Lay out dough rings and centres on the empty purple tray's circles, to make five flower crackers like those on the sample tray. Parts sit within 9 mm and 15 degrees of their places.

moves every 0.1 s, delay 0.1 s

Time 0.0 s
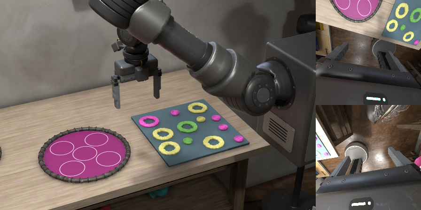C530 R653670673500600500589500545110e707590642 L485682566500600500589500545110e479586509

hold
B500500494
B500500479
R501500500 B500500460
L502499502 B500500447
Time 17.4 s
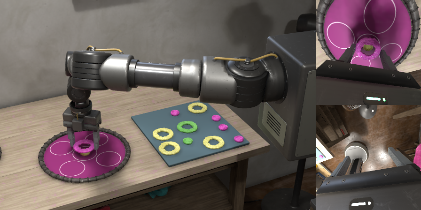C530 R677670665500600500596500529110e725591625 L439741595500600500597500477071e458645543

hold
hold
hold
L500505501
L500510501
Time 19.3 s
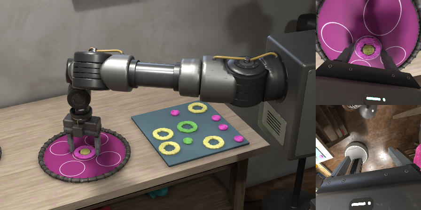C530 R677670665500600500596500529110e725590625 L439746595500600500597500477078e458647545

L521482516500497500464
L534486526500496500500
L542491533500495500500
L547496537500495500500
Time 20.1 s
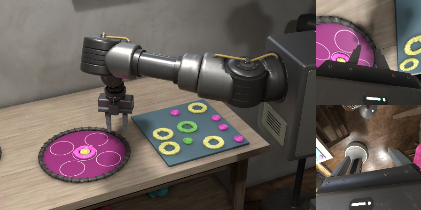C530 R677670665500600500596500529110e725590625 L467739616499600500599501489042e462643560

L548500537500494499500
L548500538500495500500e521500543
L548500537500495500500e525500543
L548499537500494500500e529500543
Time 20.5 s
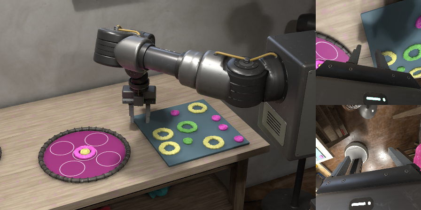C530 R677670665500600500596500529110e724590625 L486739631500600500600500496042e469644576

L548499537500494500500
L548500537500494500500
L547500536500495500500
L539500530501496500500
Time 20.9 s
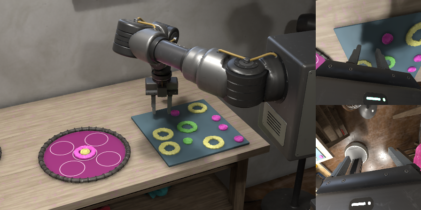C530 R677670665500600500596500529110e724591625 L505739645500600500600500504042e481645592

L529501522501497500500
L515501512
hold
hold
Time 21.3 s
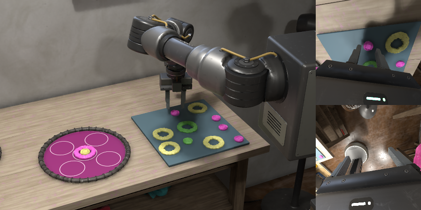C530 R677670665500600500596500529110e724591625 L515739653500600500600500508042e491647602

hold
hold
L500506500
L500512499
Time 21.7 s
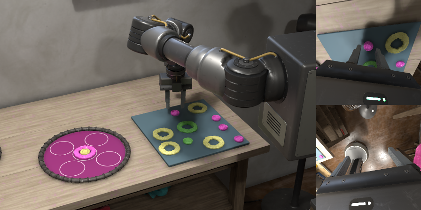C530 R677670665500600500596500529110e724591625 L515739653500600500600500508042e491647602

L500516499
L500514499500499500492
L500510500
L500506500500500500500
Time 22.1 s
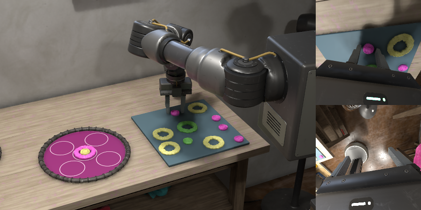C530 R677670665500600500596500529110e725591625 L515745652500600500600500509038e491650602

L500503500
hold
hold
hold
L500500500500500500497
